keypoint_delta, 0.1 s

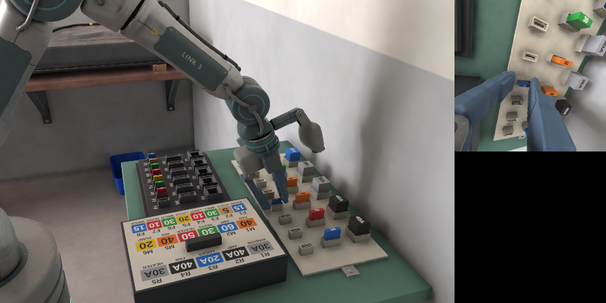R 118 496 741, 33 94 9, 90 -34 26, 28. Base. Camera 1336, 0 46 89, 100 0 0

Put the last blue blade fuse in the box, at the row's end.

R500501500 B500500500
